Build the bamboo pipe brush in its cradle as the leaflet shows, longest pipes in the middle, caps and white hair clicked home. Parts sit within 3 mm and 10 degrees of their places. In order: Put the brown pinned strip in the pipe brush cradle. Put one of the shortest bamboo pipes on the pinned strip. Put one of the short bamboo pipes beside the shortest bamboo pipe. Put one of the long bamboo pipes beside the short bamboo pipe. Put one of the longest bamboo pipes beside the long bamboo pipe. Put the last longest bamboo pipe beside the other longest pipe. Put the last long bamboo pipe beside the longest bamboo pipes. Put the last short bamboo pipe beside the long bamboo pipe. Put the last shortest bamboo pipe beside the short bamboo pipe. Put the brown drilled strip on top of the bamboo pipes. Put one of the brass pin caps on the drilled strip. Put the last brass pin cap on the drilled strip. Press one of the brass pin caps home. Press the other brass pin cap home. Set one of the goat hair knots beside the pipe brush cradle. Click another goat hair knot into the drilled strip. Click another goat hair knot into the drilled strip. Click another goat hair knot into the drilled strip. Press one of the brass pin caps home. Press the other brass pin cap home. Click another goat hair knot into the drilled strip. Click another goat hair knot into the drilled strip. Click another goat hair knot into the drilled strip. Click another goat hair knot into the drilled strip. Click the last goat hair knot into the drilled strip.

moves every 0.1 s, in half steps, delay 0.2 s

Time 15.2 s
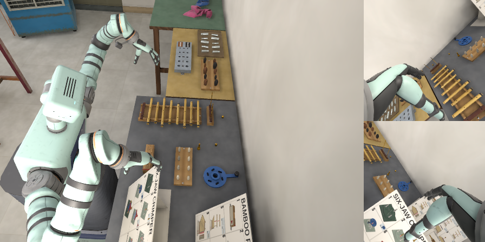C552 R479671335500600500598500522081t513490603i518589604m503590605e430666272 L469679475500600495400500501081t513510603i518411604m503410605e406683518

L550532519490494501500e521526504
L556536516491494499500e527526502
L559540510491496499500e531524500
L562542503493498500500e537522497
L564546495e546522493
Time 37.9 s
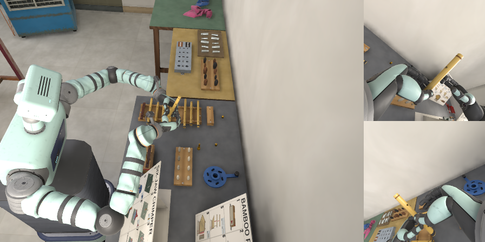C552 R500694412508516598593533487022t513522605i518556605m504556605e452704306 L498704422500487401406466505008t513471604i518450605m503450605e416724504

R503506523499504502500 Lt501487495
R502508534
R501506536
R499502525 Lt501486495i500509497
Lt501484495i500510497
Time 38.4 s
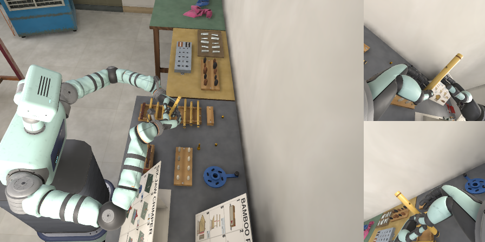C552 R501696417510516598593534485022t513522605i518556605m504556605e453704311 L498704422500487401406466505008t513471604i517450605m503450605e416724504

L498496496t501484494i500510496
R498496496502500501500
Lt501486495i499509497
Rt500506500i500495500m500495500 Lt501488496i499507498
hold
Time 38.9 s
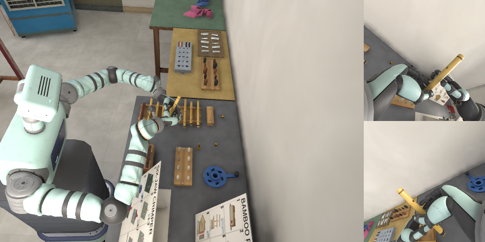C552 R502696420510516598593534485022t513522605i518556605m504556605e453705314 L498704422500487401406466505008t513471604i518450605m503450605e416724504

Rt500506500i500495500m500495500 Lt501489496m500504498
Rt500505499i500497499m500498499 Lt500490496i500507497
Rt501512496i500492497m500496498 Lt500491497
Rt502518493i499489496m500494497 Li500506498
Rt502516494 Lt501486495i499508497m501504498
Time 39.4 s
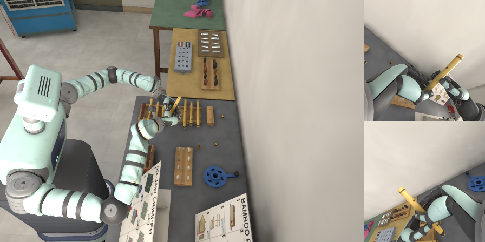C552 R502696420510516598593535485012t513527605i518552605m504552606e453705314 L498705422500487401406466505008t513471604i518450605m503450605e416724504

Rt501516494i499489496 Lt501483494i499510496m501505498
Li499511496
Rt501515494i500490496 Lm500506498
Rt502514495i500490497
Rt501513495i500491497
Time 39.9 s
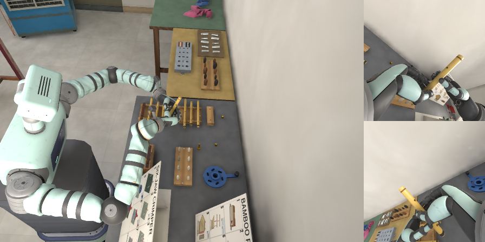C552 R502696420510516598593535485008t513530604i517550605m503551605e453705314 L498705422500487401406466505008t513470604i518450605m504450604e416724504

Rm500495498 Lt501485495i500510496
R498496496t501512496i500492497 Lt501487495i500509497m501505498
Rt501511496m500496499 Lt501488496
Li499508497m500504498
Ri499493498 Lt500489496i499507497
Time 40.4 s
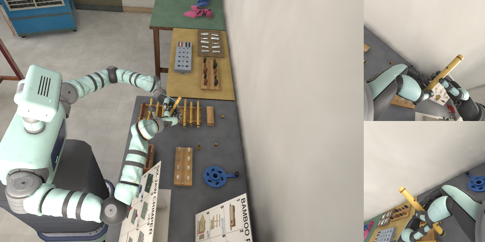C552 R502696420510516598593535485008t513530604i518550605m503551605e453705314 L498705422500487401406466505008t513471604i518450605m503450605e416724504

Lt500490497
Rt501511497i499494498 Lt500492497i500505498m500503499
Rt501510497 Lt500497499i500502500m500501500
Rt501509497m501497499 Lt500501500i500499500m500499500
Ri500495498 Li500499500m500498500
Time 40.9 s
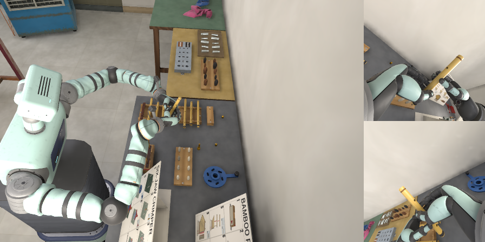C552 R502696420510516598593535485008t513529604i517550605m503551605e453705314 L498705422500487401406466505009t513471604i518450605m503450604e416724504

Rt501508498 Lt500501500i500498500m500498500
Lt500502500i500498500m500497500
Rt501509497i500494498 Lt500503500i500497500
Li500499500
R495496492 L496496502t500502500i500499500
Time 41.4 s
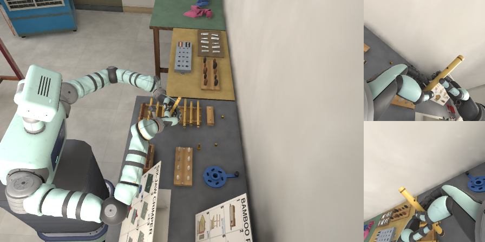C552 R502696420510516598593535485009t513529604i517550605m504551605e453705314 L498705422500487401406466505013t513473604i518447605m503447605e416724504

R493494473498500499500 L497500524i500499500m500499500
R489492453492498498500 L498506546503500499500t500501500
R481500455473494495500t501511496i499494498m500496498 L497516562515502498500
R473508467455490493500t501512496i499493498 L496526568531506495500
R469512478448488494500 L496534556543508491500
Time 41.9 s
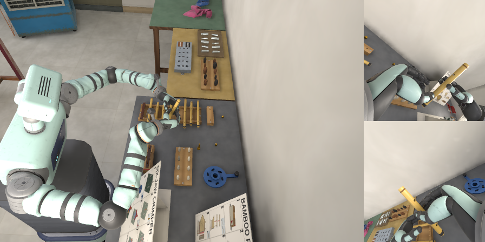C552 R501696415509518598593534485009t513529604i518550605m504551605e452704309 L498706427500488401406466505018t513476604i518445605m503445605e413726505

R470516484446488493500t501513496i500491497m500495498 L498538541551508489500
R472516485446488493500 L499540532555508491500
R470516484446488493500t501512496i500492497 L497540528555510491500
R469516486446488493500m500496498 L497538528556510490500
R468516487446488493500t501511497i500493498 L497538528556510490500
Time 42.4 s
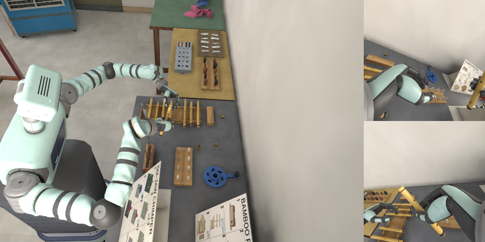C552 R493702408503561580596519482008t513529604i518550605m504550605e451690308 L498717442494528404404472498019t513476604i518445605m503445605e411720508

R470516488444488492500t501510497i500494498 L495540527556508490500
R470516488444488492500m500497499 L496542526556508490500
R470518488447488491500t501509497i499495498 L496542526556510490500
R468520487449488492500t500508497 L496542526555510491500
R463524484450490493500 L494542525555508491500
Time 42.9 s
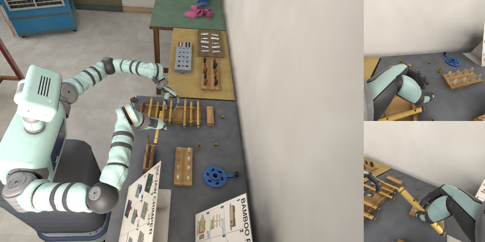C552 R485708404502592539599504487008t513529604i518550605m504550605e450677316 L498731451492572432401484496019t513476604i518445605m503445605e411713509

R459528482456492494500i500495499 L494542525556508490500
R460530480474494496500t501511497i500494498 L494542525554510488500
R465526481491498499500t501513495i500492497m500495498 L495540523551508489500
R481514486t501513496 L497532517542506493500
R491502495 L498522511529506494500
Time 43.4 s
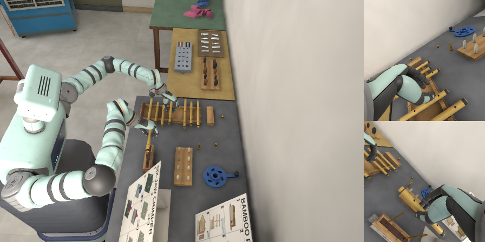C552 R476716399506600501600494497009t513529604i518550605m504551605e447669324 L497745460496597477400496500019t513476604i518445605m503445605e412711509

Rt501512496 L497512505515502498500
hold
Ri499493498m500496498
Rt501511496
R499498497498500499500
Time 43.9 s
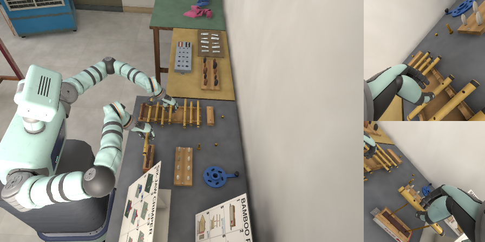C552 R473719397505600500600495496008t513529604i518550605m503550605e447669323 L497751464500600500400500502019t513476604i518445605m503445605e413712508

R500502500493500500500i500493498
R498508503490500501500
R496508502
R497506501
R498506496
